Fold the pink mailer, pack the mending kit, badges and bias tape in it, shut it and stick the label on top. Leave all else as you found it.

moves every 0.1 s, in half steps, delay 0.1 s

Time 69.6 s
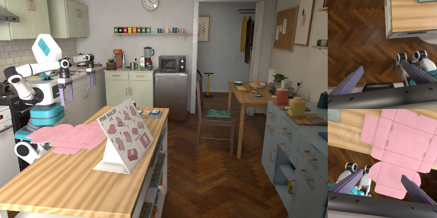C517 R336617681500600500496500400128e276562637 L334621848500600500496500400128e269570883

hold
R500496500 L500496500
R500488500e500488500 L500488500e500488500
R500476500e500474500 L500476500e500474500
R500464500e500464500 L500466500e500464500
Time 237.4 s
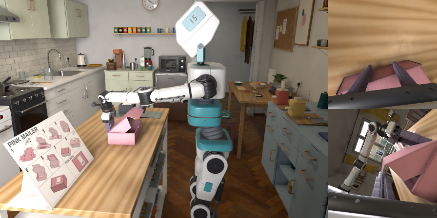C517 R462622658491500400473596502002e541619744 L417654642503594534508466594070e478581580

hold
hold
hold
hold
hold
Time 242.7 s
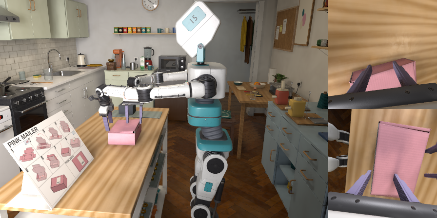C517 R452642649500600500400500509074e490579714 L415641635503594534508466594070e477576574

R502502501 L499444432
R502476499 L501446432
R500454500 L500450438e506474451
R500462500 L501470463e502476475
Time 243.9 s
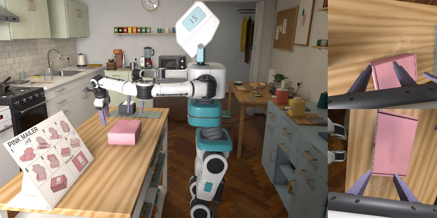C517 R452629670482598502402482510055e499573734 L414627617503594534508466594051e477568556

R496498629507502535475 L502500499500500500460
R498498627507502533500 L514500496498500501470
R498496629507504533500 L526498495496498499500
R496498629505504536500 L531498494494498500500
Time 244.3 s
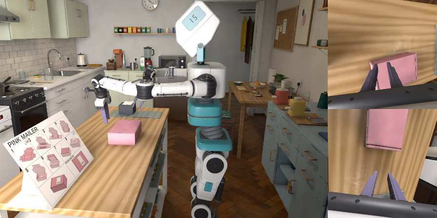C517 R451628699456589507411455510033e522573756 L417627617503594533508467594013e478568553

R496500629506502538500 L531498492494500502500
R494502630506502540500 L529498492496500501500
R494506628507504542500 L530500494496500499500
R494508628507504542500 L531500494496500499500
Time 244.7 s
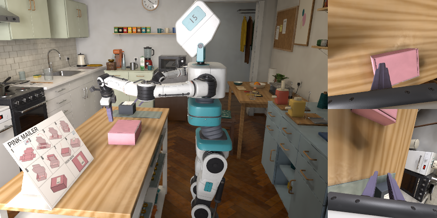C517 R450629724434574511426433510030e546573766 L423626615502596529508471595000e479567548

R495510625507504542500 L530498494494500500500
R498508610506504538500 L525498493
R497508592505502534500e543488499 L521500494496500499500
R495508584506502530500e526498497 L519500495
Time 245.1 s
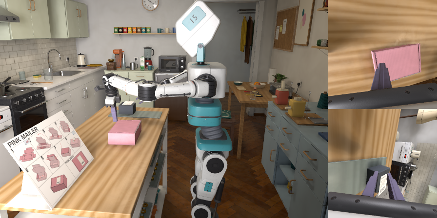C517 R449630750416551516450414508030e568567768 L429626614501597526507474596000e481567543

R497508583505502528500e515502500 L520498497498500499500e503492489
R499506583505502528500 L520498497498500499500
R500504579506502530500 L519498495496500499500
R497504585504502532500 L521500494496500499500
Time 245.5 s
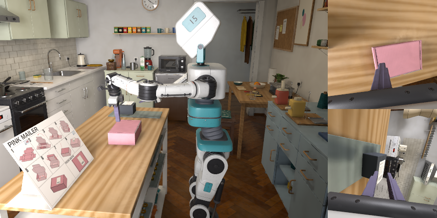C517 R449632768407531519469405505030e572567768 L434626613502597523507476597000e482566541

R497506594505504534500 L524500496496500501500
R500506579504502530500 L520500497496500501500
R500502539502500516500 L510500497
hold
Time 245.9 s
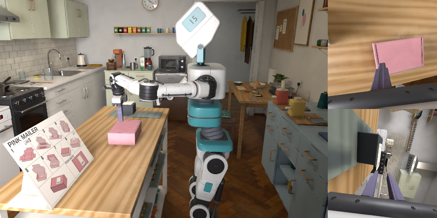C517 R449634786403510521491400502030e566572768 L438626612501598521507479598000e483565539

hold
R500498500
R490508503
R467532509
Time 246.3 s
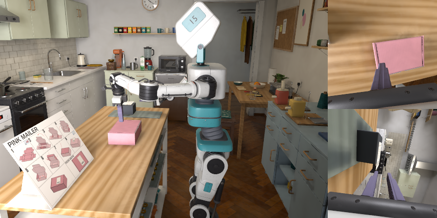C517 R449634786403509521491400502030e565572768 L438626612501598521507479598000e483565539

R445544512
R437530512500500500500
R443512513
R457504509
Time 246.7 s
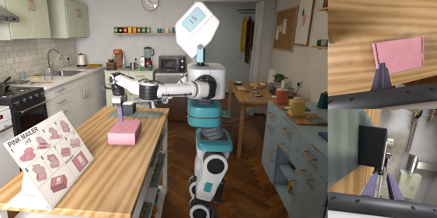C517 R435641789403509521492400502030e553581766 L438626612501598521507479598000e483565539

R472502505
R488500503
hold
R500500500
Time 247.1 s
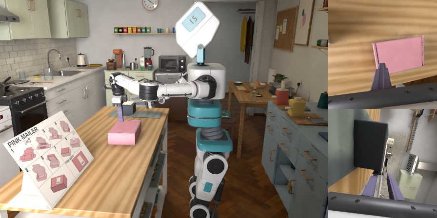C517 R432641790403509521491400502030e550583766 L438626612501598521507479598000e483565539

hold
R500500500500500500470
R500500500
hold
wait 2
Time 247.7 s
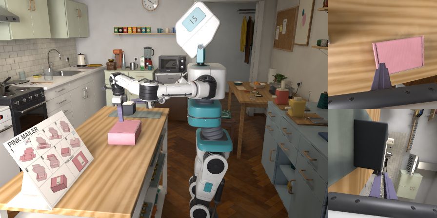C517 R432642790403509521491400502000e550583766 L438626612501598521507479598000e483565539

hold
R500494500
R501482504
R501460512
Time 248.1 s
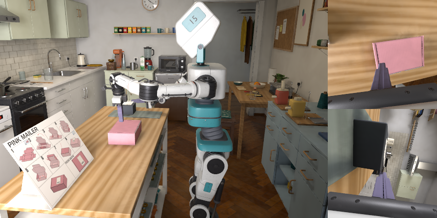C517 R432640790403509521491400502000e551582766 L438626612501598521507479598000e483565539

R503430528
R504412532
R505404536
R506420530
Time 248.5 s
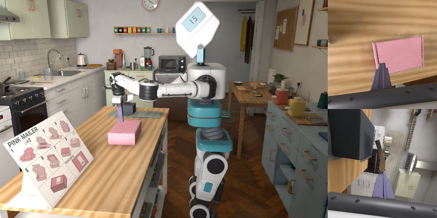C517 R432624796403509521491400502000e557576768 L438626612501598521507479598000e483565539

R504458514
hold
R498500501
hold
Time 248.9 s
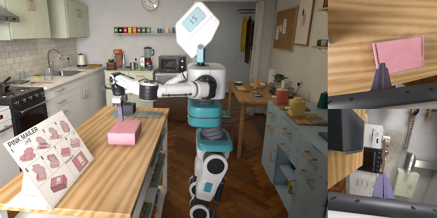C517 R433616798403509521491400502000e562572768 L438626612501598521507479598000e483565539

R501502481
R505506431501498502500
R508506388502498501500
R511508375
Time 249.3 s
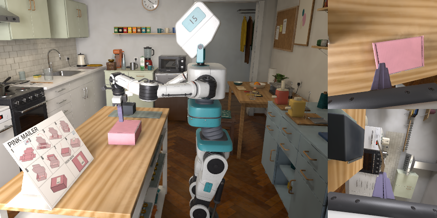C517 R434617785402508520492400501000e564572768 L438626612501598521507479598000e483565539

R509510374502498499500
R509510376504496499500
R509510376
R509508374502498499500
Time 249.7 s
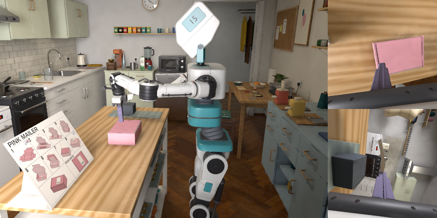C517 R436619757402508519491400499000e561574768 L438626612501598521507479598000e483565539

R509510374502498499500e456522497
R507508376502498499500e440526491
R507506376502496501500
R509510376502496499500
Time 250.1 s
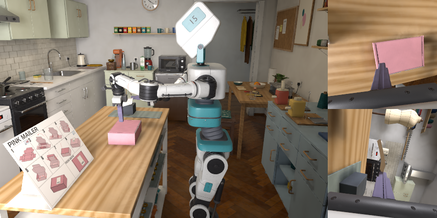C517 R438621732402508518491400498000e553578767 L438626612501598520507479598000e483565539

R509510376502498499500
R509508374502498499500
R509508376502498499500e411558445
R509508376502498501500e410558432
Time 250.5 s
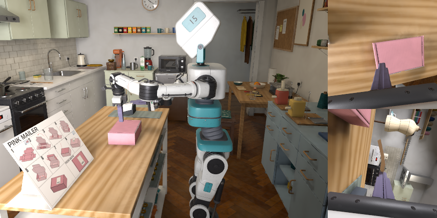C517 R441623701402509517490401496000e531593757 L438626612501598520507480598000e483565539

R509508376502498501500e415560421
R509510376502498499500e425562410
R509510376502498499500e433558400
R509510376502498499500e441552391
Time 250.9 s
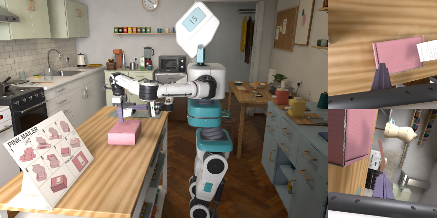C517 R442625677402508516491401494000e517603743 L438626612501598520507480598000e483565539

R509518384502498499500e456546396 L502504516
R507536409502498499500 L505512559
R505550441 L506528587
R502548475 L507554581
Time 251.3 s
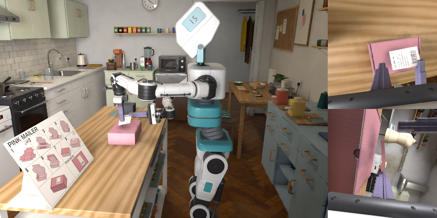C517 R444632653402508515491401492000e508616717 L439629623502598520507479598000e480566547

R500536494 L505572552
R499520498 L502572522
R500504500500498500500 L499554504e501520502
L500528500
